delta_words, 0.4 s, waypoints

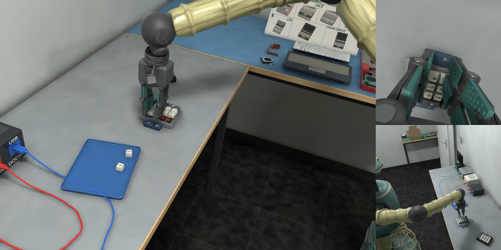R -37 601 881, -1 100 0, -93 -1 38, 25. Camera 670, 6 60 80, 100 -10 0

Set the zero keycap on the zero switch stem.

R left 49 down 3 near 138 ccw 4
